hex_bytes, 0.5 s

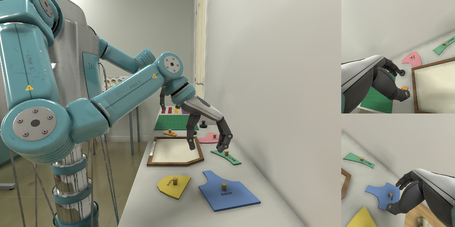R 92 198 486, 0 100 0, 100 0 -8, 55, tips 15 11 124, 21 82 126, 4 82 125. L 1 158 831, 0 100 0, -87 0 -48, 56, tips 15 -11 124, 21 -82 126, 4 -82 125. Base. Camera 319, 0 22 98, 100 1 0

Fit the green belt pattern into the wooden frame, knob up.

B4D99E89B801808A1CBB37FF8818018007778018017798015D46DB9CC8027FB3B0BBD7FF77A8018008907FB80187C801800800800
